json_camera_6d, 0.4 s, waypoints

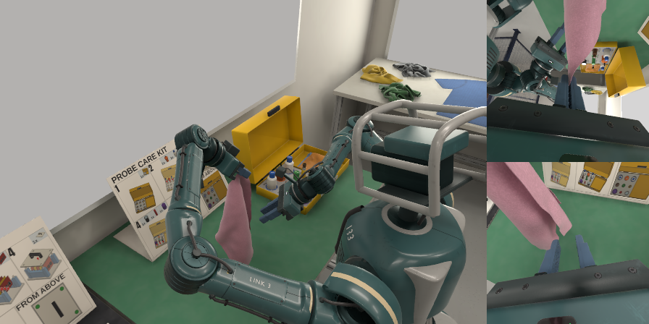R 64 158 1167, -72 52 47, 12 -57 81, 28. L 3 28 1042, 58 37 72, -55 -47 69, 2. Base. Camera 1753, 0 -83 -56
{"right": {"position": [0.064, 0.158, 1.167], "rotation": [-0.688, -0.637, -0.347, 0.120, -0.572, 0.812], "gripper": 0.028}, "left": {"position": [0.003, 0.028, 1.042], "rotation": [-0.596, 0.800, 0.074, -0.551, -0.475, 0.686], "gripper": 0.002}, "base": [0.000, 0.000, 0.000]}

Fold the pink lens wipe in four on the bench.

{"right": {"position": [0.061, 0.159, 1.169], "rotation": [-0.688, -0.637, -0.348, 0.119, -0.572, 0.812], "gripper": 0.028}, "left": {"position": [0.003, 0.028, 1.042], "rotation": [-0.595, 0.800, 0.073, -0.552, -0.474, 0.686], "gripper": 0.000}, "base": [0.000, 0.000, 0.000]}
